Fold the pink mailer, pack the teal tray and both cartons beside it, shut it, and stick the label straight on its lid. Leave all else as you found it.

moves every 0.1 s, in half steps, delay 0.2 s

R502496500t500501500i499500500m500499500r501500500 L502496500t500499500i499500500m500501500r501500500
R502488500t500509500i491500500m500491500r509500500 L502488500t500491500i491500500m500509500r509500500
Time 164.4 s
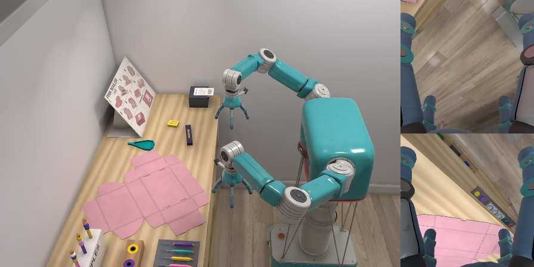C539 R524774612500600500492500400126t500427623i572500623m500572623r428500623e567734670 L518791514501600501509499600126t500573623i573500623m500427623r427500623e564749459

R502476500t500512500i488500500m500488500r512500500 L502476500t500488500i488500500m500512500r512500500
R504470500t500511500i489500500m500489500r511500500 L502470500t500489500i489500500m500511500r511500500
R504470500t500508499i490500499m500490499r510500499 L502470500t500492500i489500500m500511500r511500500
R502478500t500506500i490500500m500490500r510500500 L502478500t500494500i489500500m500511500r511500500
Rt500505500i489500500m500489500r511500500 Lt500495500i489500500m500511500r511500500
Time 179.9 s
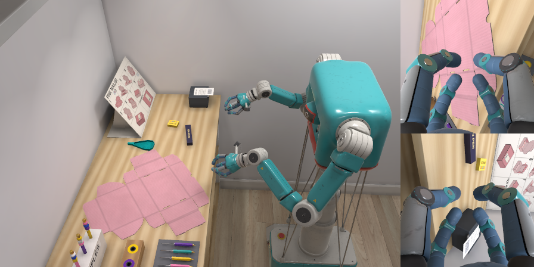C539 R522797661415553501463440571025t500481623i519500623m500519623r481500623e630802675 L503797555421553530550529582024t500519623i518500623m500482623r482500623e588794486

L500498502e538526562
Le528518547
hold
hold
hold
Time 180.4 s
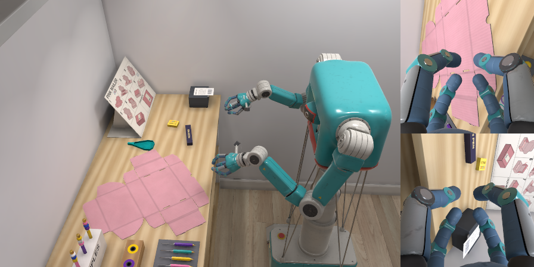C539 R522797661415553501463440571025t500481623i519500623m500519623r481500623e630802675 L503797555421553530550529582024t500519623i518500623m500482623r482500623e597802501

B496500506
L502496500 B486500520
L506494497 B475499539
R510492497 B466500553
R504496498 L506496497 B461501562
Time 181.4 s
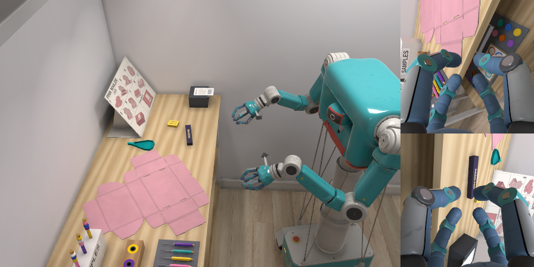C539 R532797637417553483450440562025t500481623i519500623m500519623r481500623e634802673 L535797529416553513532529590024t500519623i518500623m500482623r482500623e636802497

B505504527
L496500502 B515503528
B525504535
B533504542
B538504548
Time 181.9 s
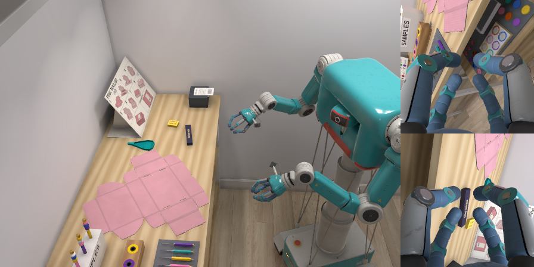C539 R524797617420553471441440554025t500481623i519500623m500519623r481500623e623802668 L542797511415553500519529594024t500519623i518500623m500482623r482500623e648802494

B542504554
B543506555
L500498496 B542507552
B538508544
B532509530
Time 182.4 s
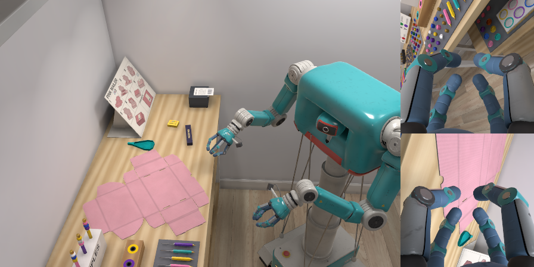C539 R497797574430553453429440538025t500481623i519500623m500519623r481500623e583802650 L541797476418553479495529595024t500519623i518500623m500482623r482500623e649802487

B525510514
R503496506 L500496504 B516512500
B508513486
B509513478
B516512471
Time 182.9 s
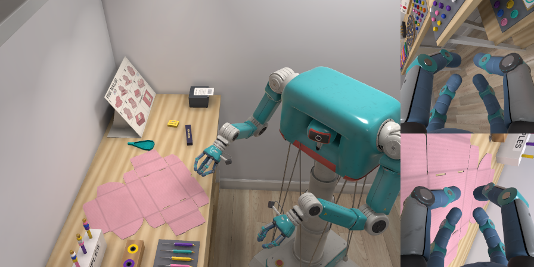C539 R485798549437553444425440528025t500481623i519500623m500519623r481500623e557802632 L542798458421553469482529594024t500519623i518500623m500482623r482500623e649802482

L496502496 B524511454
R494502497 B532509433
R498500502 L496498502 B538508419
L500496504 B545504408
R498500500 B550502401
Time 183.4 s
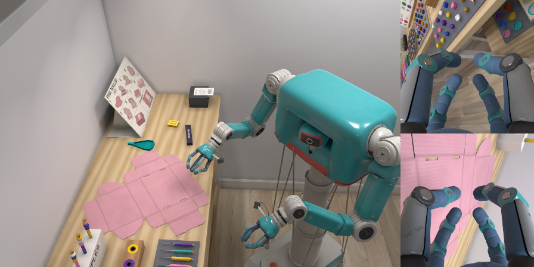C539 R476797554432553449428440534025t500481623i519500623m500519623r481500623e553802631 L524797458419553475490529595024t500519623i518500623m500482623r482500623e635802475

R496500502 B553500396
L500498500500502500500 B555497395
B555494403
B553493415
B550491428
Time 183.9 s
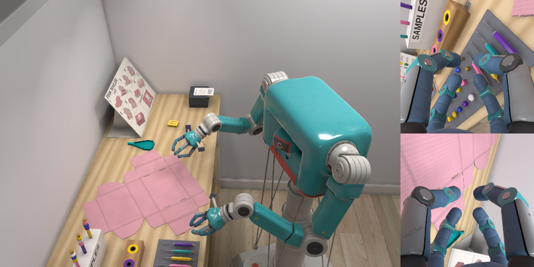C539 R457797584420553471441440554025t500481623i519500623m500519623r481500623e553802634 L475797478415553501519529594024t500519623i518500623m500482623r482500623e588802461

R500498500 B544489446
R500498500 B537488466
R502496498 L504496498500498500500 B529486486
B519485498
R502496498 L506496497 B509484510
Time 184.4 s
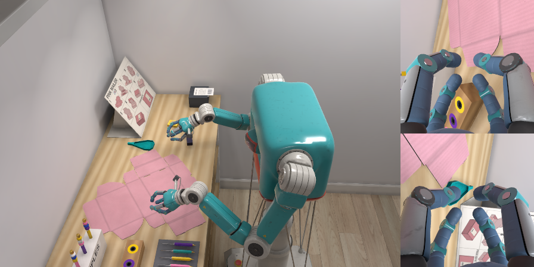C539 R449797613415553494458440568025t500481623i519500623m500519623r481500623e556802636 L438797507419553524544529585024t500519623i518500623m500482623r482500623e539802460

R506494497
hold
hold
hold
hold
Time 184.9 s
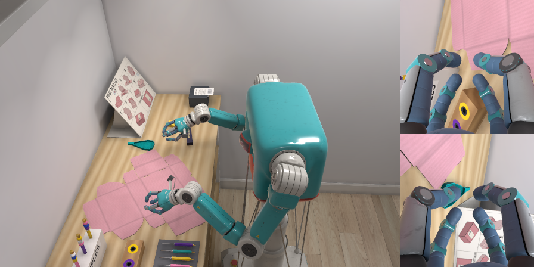C539 R445797612415553493457440568025t500481623i519500623m500519623r481500623e551802636 L434797505418553523543529586024t500519623i518500623m500482623r482500623e533802461

hold
hold
B500500500
R502504500e502514482 L502504500e500506500
R500518500e505534457 L500518500e500520500
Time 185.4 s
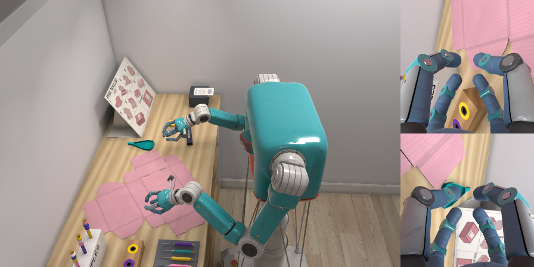C539 R445797612415553493457440568025t500481623i519500623m500519623r481500623e551802636 L434797505418553523543529586024t500519623i518500623m500482623r482500623e533802460

R504526500e504546449 L502526500e500530500
R502526500e501542454 L502524500e500530500
R500514502e501528458 L500514502e500518500
Re501510472
hold
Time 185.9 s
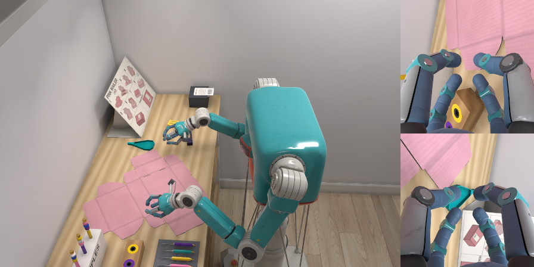C539 R444803612416553493457440568025t500481623i519500623m500519623r481500623e552811626 L434803505418553522543529586024t500519623i518500623m500482623r482500623e533807460

hold
hold
R485502496502496496500 L504502498508488497500
R473506491503492494500 L508506497515476494500
R467506490503490492500 L508506497519470492500
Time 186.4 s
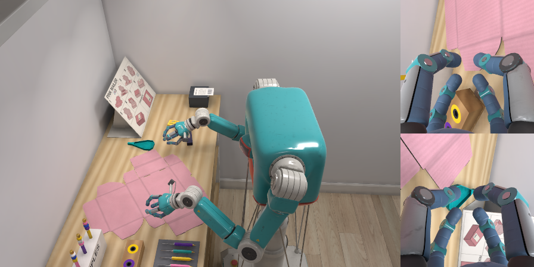C539 R444803612416553493457440567025t500481623i519500623m500519623r481500623e552812622 L434804505418553522542529586024t500519623i518500623m500482623r482500623e533808460

R467506490501490492500 L507506495519470492500
R460506489503488492500 L509508495517470494500
R456506487505486489500 L510506497517470494500
R456506487503486490500 L508506497519472492500
R456508487503486490500 L508508497519472492500e510498537
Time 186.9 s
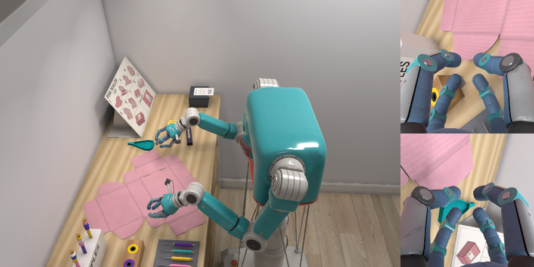C539 R434806609421560486445442560025t500481623i519500623m500519623r481500623e540809625 L437806504418556509517510598024t500519623i518500623m500482623r482500623e539810473

R456508485505486489500 L508506497517470494500e505498524
R456508485505486489500 L508506497517470494500e497498512
R454508487503486490500 L507506495519472492500e495498505
R454508487503488490500 L507506495519472492500e492498503
R456506485503488492500 L508506497517470492500e490496503
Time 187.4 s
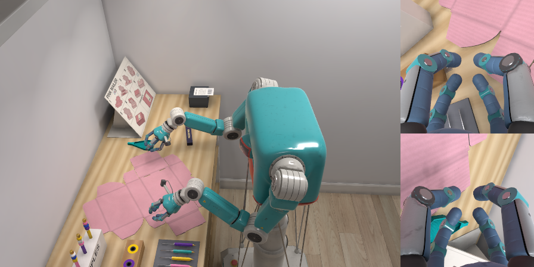C539 R422809605431569479432447550025t500481623i519500623m500519623r481500623e525803627 L439809503422562497489492599024t500519623i518500623m500482623r482500623e541810481

R456508485503486492500 L509508495517472494500e490496501
R454508485505486489500 L509508493519472494500e490498499
R456508485505486489500 L507508493519470492500e488496499
R456506485503486490500 L507506495517470492500e486494502
R454506487503486490500 L510506497517472492500e486496500
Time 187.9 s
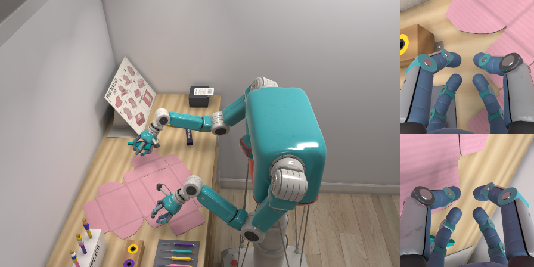C539 R409813601441576473421452539025t500481623i519500623m500519623r481500623e511794626 L441812501429569488462476589024t500519623i518500623m500482623r482500623e538809482

R454508487505486489500 L510506497519472492500e486496498
R458508487505488491500 L507506495519470494500e486496498
R468512488503490494500 L507508493517470494500e486496498
R479516492501492494500 L507508495517472492500e486494498
R483516496502494496500 L507506495519472492500e483494496
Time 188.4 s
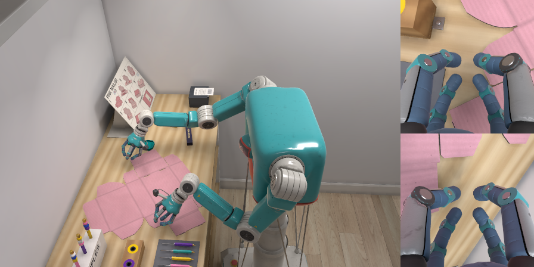C539 R397816597452582469413459526025t500481623i519500623m500519623r481500623e496779622 L443815500438577482437466570024t500519623i518500623m500482623r482500623e534807482

R485516496502496496500 L507510495517472494500e487496495
R494518497 L506518497513478494500e498500500
R500516498 L506526499510486497500
R504520502 L506534501
R504516502 L504534502
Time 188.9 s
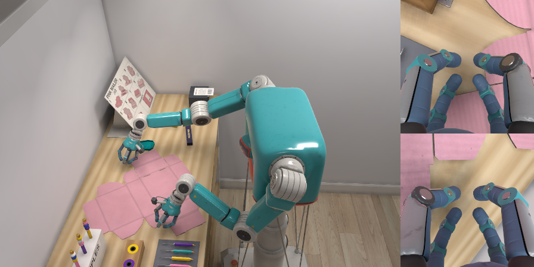C539 R393821596456584468410462522025t500481623i519500623m500519623r481500623e488769616 L445820499448583481421462547024t500519623i518500623m500482623r482500623e531806481

R502510500 L502522502e513502509
R502502500 L502506502500500500500
hold
hold
hold
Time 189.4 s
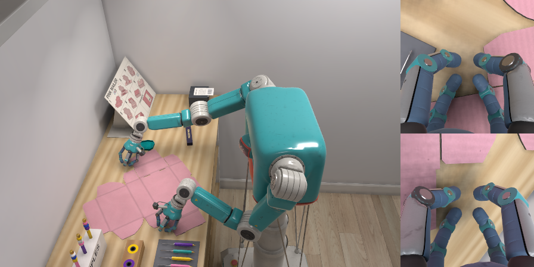C539 R393825596456584468410462522025t500481623i519500623m500519623r481500623e488768615 L445826499449584481420461545024t500519623i518500623m500482623r482500623e534807483

R500500500 L502500500
R500502498 L504502502
R500502496 L504504502
R500504498 L502506500
R500504498 L500506500
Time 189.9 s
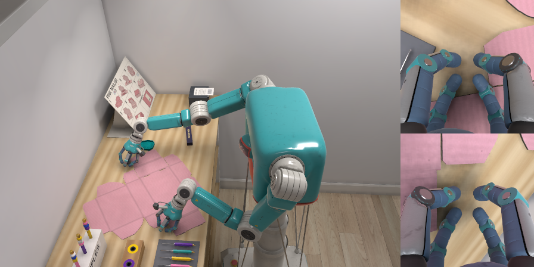C539 R393826596456584468410462522025t500481623i519500623m500519623r481500623e488768615 L445827499449584481420461545024t500519623i518500623m500482623r482500623e535807483

R500504498 L500506498
R500504498 L500504498r498500501
Lm500498501
Lr497500501
Lm500497501
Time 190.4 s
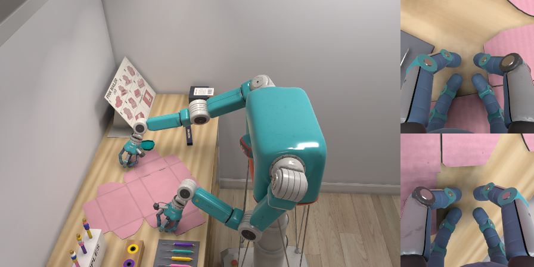C539 R393827595456584468410462522023t500482623i519500623m500519623r482500623e486765613 L445827500448584481420461545023t500519623i518500623m500483622r483500622e535808483

Lr496500502
Rt500498501 Lm500496502
R502502500 Lr495500502
R515502504500502500500 L504504502500504498500
R531502508500504500500t500497501 L508504503500506498500
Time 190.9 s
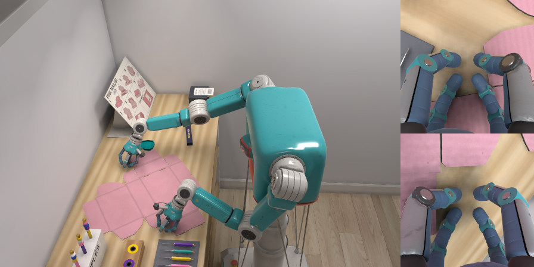C539 R393827595456584468410462522023t500482623i519500623m500519623r482500623e486765613 L445827500448584481420461545023t500519623i518500623m500483622r483500622e535808483

R548502512500506500500 L513502507500508498500m500495502r494500503
R558502515500510500500t500496502 L515502506500510498500e517504506
R564502517500514500500 L515502506500512498500m500494502r493500503e519506508
R569502518500514500500 L515502506500512498500e516506500
R569504518500514500500 L513502509500514498500e516506498
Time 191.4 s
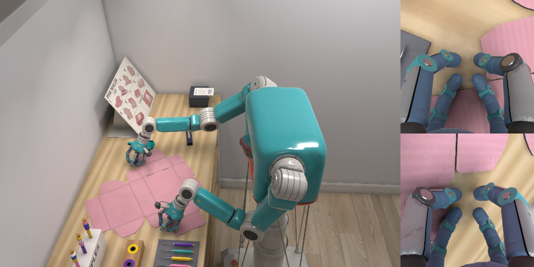C539 R403827598454584471412461528023t500483623i519500623m500519623r482500623e498782621 L447827501448584485423462551023t500519623i518500623m500483623r483500623e537808483

R567504518500514498500t500495502 L513504511500514500500m500494502r492500502e518504502
R569504518500516498500 L515504510500516500500e518504502
R569504520502516498500t500494502 L515504510500516498500
R567504518502514498500 L515504510500514498500
R565504519500514498500t500493502 L515504508500514498500r492500503
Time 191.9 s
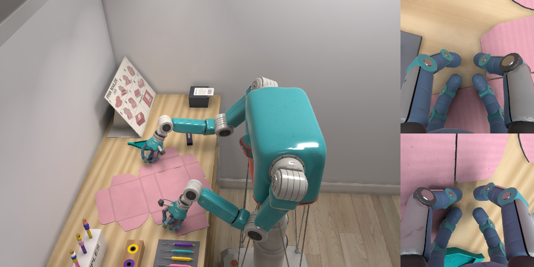C539 R420827603450583477417461540022t500483623i519500623m500519623r482500623e515797627 L450827503446584491431462561024t500519623i518500623m500481623r482500623e541809484

R567504518500514500500 L515506508500516498500
R569504518500514500500 L515506510500516498500
R569504518500514498500 L515506510500516498500
R567504518502514498500t500493503 L513506511500516498500
R567504518502514498500 L513506509500514498500
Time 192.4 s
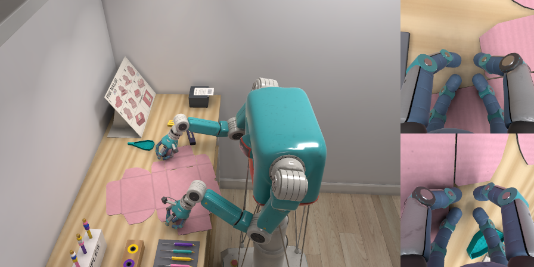C539 R437827608447583484423461551023t500482623i519500623m500519623r482500623e531805629 L454827506445584499440462570025t500519623i518500623m500481623r482500623e544810481

R567506518500514498500t500493503 L515506508500514498500r491500502
R567506518500516498500t500492503 L515506508500514498500m500496502
R567506518500516498500 L513506509500514498500
R567506518502514498500 L511506509500514498500
R569506520502514498500t500491503 L511506507500512498500e504504483
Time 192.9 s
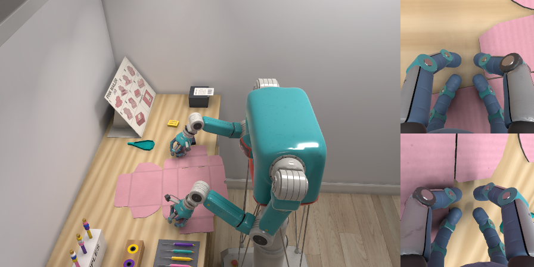C539 R454827612445583491431461561023t500482623i519500623m500519623r481500623e547810630 L457827508446584506450462577025t500519623i518500623m500481623r481500623e546811479

R562506517500512498500 L511506507500510498500r492500503
R548504514500510498500 L511506507500510498500
R531504508502508498500 L509506505500508498500
R517504504t500491503
L504506502500502500500m500497501
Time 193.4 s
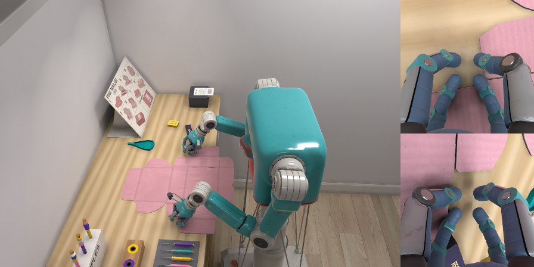C539 R469826617444583497438461568024t500482623i519500623m500519623r481500623e563811629 L459826510447584512458462582025t500519623i518500623m500481624r481500623e546812476

hold
hold
R500496502t500498500i498500499m500498499r502500499 L498490500t500507500i508500500m500489501r484500502
R496486504t500507497i489500495m500489495r511500495 L494474499t500515500i516500500m500478500r473500500
R493478505t500517492i478500488m500478488r522500488 L492462499t500522500i523500500m500475499r465500497
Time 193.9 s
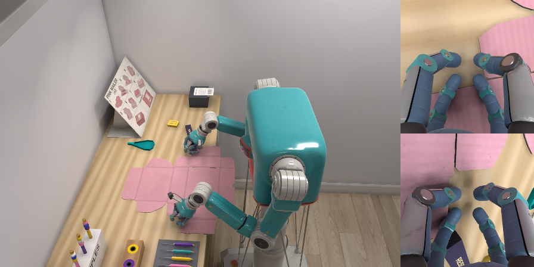C539 R469826617445583498439461569024t500481623i519500623m500519623r481500623e564811628 L459826510447584512459462583025t500519623i519500623m500480624r481500623e547812476

R492474503t500525485i470500478m500470478r530500478 L492458497t500526500i527500500m500476499r471500497
R494476503t500520486i474500480m500474480r525500480 L492462497t500524500i525500500m500479499
R494480503t500493504i508500505m500507505r492500505 L492466497t500516499r493500500e476492499
R496486502t500493504i507500505m500506504r493500505 L496478498m500493499r499500500
Rt500492505i510500506m500509505r490500506 Lr501500501
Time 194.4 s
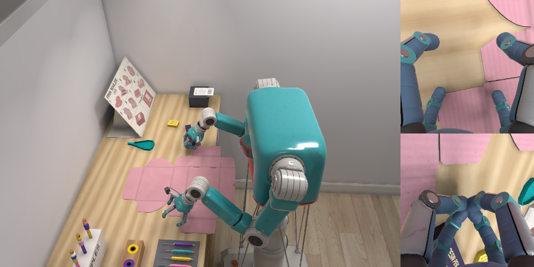C539 R468821618445584498438461568000t500493618i505500616m500506617r495500616e560811629 L457817510447584513459462583091t500552624i551500624m500448624r442500622e541810478

Rt500499501i501500501m500500501r499500501 Lm500499500
Rt500498501i504500502m500504502r496500502 L502498500
Ri502500501m500502501r498500501 Lr501500500 B499500500
Rt500499501 B490500500
Rr499500501 B476500500
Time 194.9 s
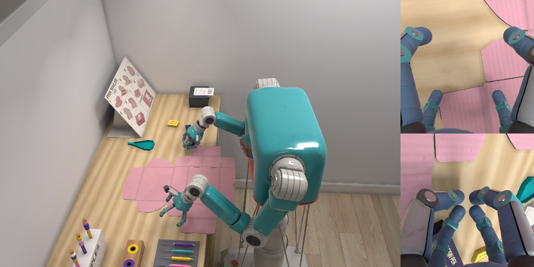C539 R467820618445584498438461568014t500486622i513500622m500513622r487500622e559811630 L456815510447584513459462583100t500557623i556500623m500443623r443500623e539810477

B465500500
B463500499
B469500499
B483500499
hold
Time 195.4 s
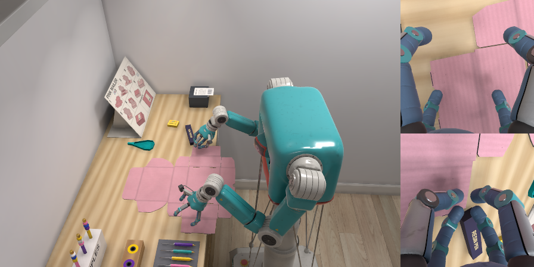C539 R483820618445583498438461568016t500485623i514500623m500515623r485500623e572811630 L472815509447584513459462583100t500557623i556500623m500443623r443500623e553810477

hold
hold
hold
hold
hold
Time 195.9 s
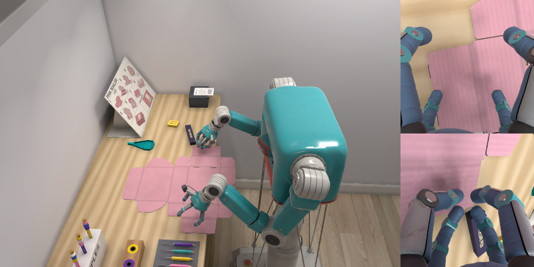C539 R485820618445584498438461568016t500485623i514500623m500515623r485500623e576811630 L474815509447584513459462583100t500557623i556500623m500443623r443500623e557810477

hold
hold
R513496474498488502500 L484496502503508506500 B500500500
R524496449496476504500 L464494504507516509500
R529494436497470506500 L456494505509520511500
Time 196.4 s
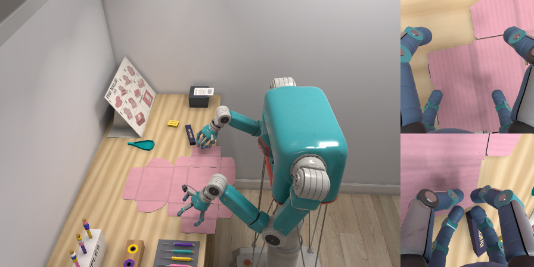C539 R485820617445584497438461568016t500485623i514500623m500515623r485500623e576811630 L474815510447584513460461583100t500557623i556500623m500443623r443500623e557810477

R530494432497468506500 L454494505507520511500
R532494430497466506500 L454494505507520511500
R532494430497466506500 L454494505509520511500
R530494432497468506500 L454496505509520511500e473490475
R532496430495466505500 L452494506508522513500
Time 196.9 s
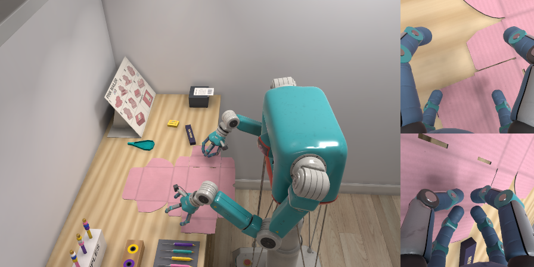C539 R493819599444580478423459548016t500485623i514500623m500515623r485500623e583811629 L461814511443576530480452585100t500557623i556500623m500443623r443500623e552808473

R530496430495466507500 L452494506510522513500
R530496432497468506500 L454494505509520511500
R532494432497468506500 L454494505507520511500
R530494430495466507500 L454496505507520511500
R530494430495466505500 L454494505509520511500
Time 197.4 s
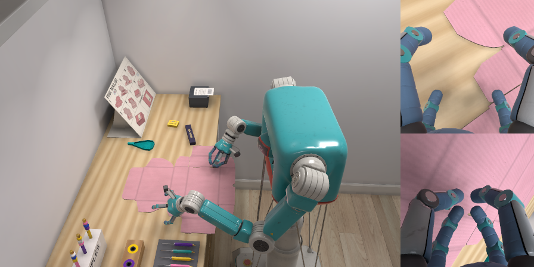C539 R502818579449576459414455523016t500485623i514500623m500515623r485500623e587811629 L448813513442567547503444583100t500557623i556500623m500443623r443500623e543805468

R530496432496468504500 L454494505510522513500
R525508441497472506500 L452494506510522513500
R519520453496478504500 L454494503507520511500
R511530475498486502500 L456498505507518511500
R505534493 L460502505507518511500
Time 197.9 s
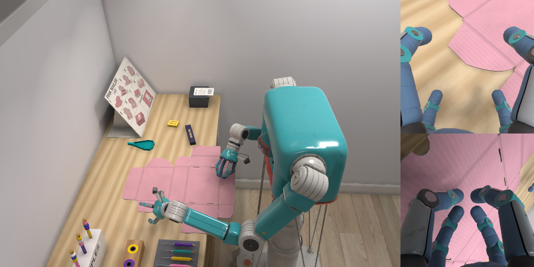C539 R510819560460571442413450500016t500485623i514500623m500515623r485500623e586811629 L434812516446555564526439575100t500557623i556500623m500443623r443500623e533799464

R502530502 L468508502507514509500
R502524502 L476514501505512507500
R502520500 L486526502
R502518500 L494530501
R500512500 L500520502
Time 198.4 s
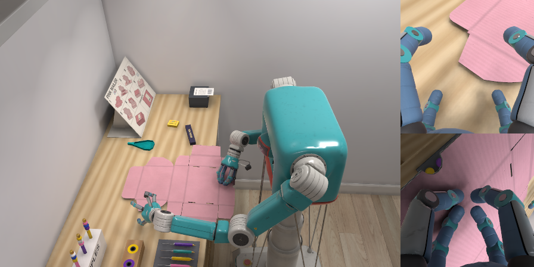C539 R511827559461571441414450496016t500485623i515500623m500515623r486500623e588810630 L425815517451547574541438567100t500557623i556500623m500443623r443500623e523791465

Rr498500501
L502498500
Rr497500501
L502498502
Rr496500501 L502498520500502500500
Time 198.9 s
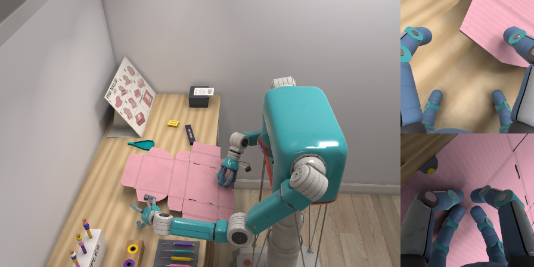C539 R511829559462571441414450496016t500485623i514500623m500515623r487500622e589810630 L425819517451547574541438567100t500557623i556500623m500443623r443500623e522790466

Rr496500502 L505498540500506500500
Rr496500502 L506496548500506500500
Rr495500502 L506496548500504500500
L505498546500504500500
Rr495500502 L506496548500506500500
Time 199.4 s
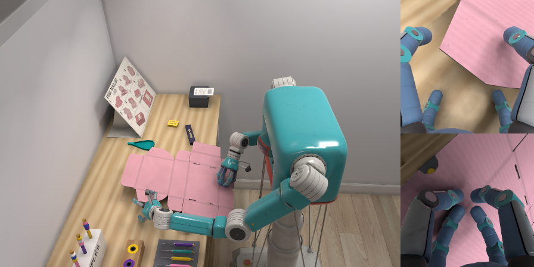C539 R511829559462571441414450496016t500485623i514500623m500515623r487500623e589810630 L426819525454547576543438565100t500557623i556500623m500443623r443500623e521789470

Rr495500502 L506496550500506500500
L506498548500506500500
Rr494500502 L507498545500506500500
L507498539500504500500i498500500
L505498526
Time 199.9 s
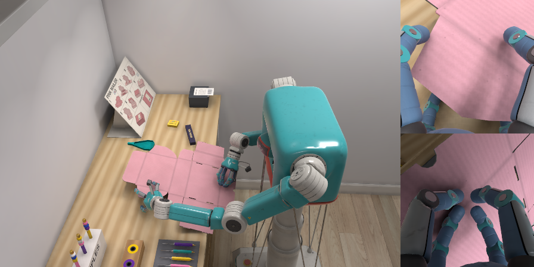C539 R511829559462571441414450496016t500485623i515500623m500515623r487500623e589810630 L427819539458547578547437563100t500557623i558500623m500443623r443500623e519786477

hold
Rr494500503
L500496498500502500500
Rr494500503
hold
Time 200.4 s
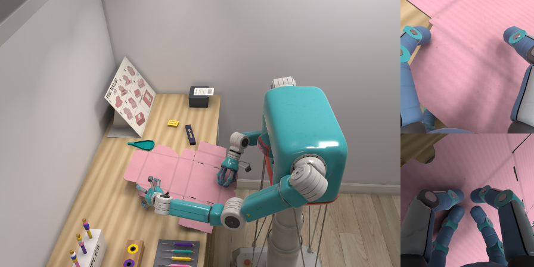C539 R511829559461571441414450496016t500485623i515500623m500515623r486500623e589810630 L428819543459547578548438562100t500557623i557500623m500443623r443500623e518785480

Rr493500502
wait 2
L500498500
hold
L500498500
Rr493500503
hold
R500492500
R500478500
R500466500
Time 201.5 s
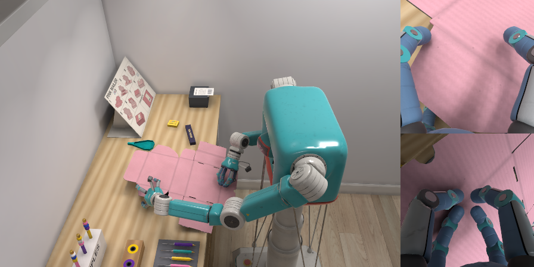C539 R511829558462571441414450496016t500485623i514500623m500515623r486500623e589810630 L428819543460547579548437562100t500557623i557500623m500443623r443500623e518784480

R500464500
R490468499496506502500r503500499
R472478501493518507500r505500498
R458486505491528511500r505500498
R452490506491530511500
